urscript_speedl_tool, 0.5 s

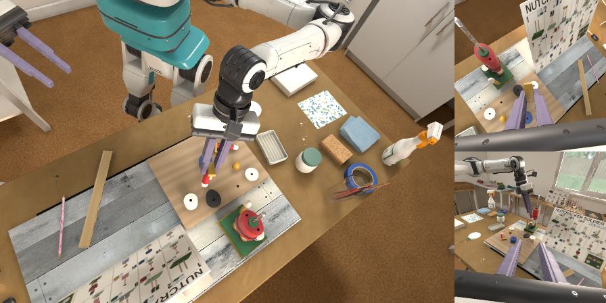R -337 463 392, 80 40 -45, -49 0 -87, 40. L 19 545 212, -16 93 -33, -98 -19 -5, 17. Base. Camera 801, 10 90 43, 99 -11 0

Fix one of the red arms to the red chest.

speedl(in_tool([0.000, 0.000, 0.000, 0.00, 0.00, 0.00]), a=5) # right
rq_move(175) # right
speedl(in_tool([0.111, -0.107, 0.054, 0.45, -0.39, -0.89]), a=5) # left
rq_move(254) # left
set_base([0.000, 0.000, 0.000])
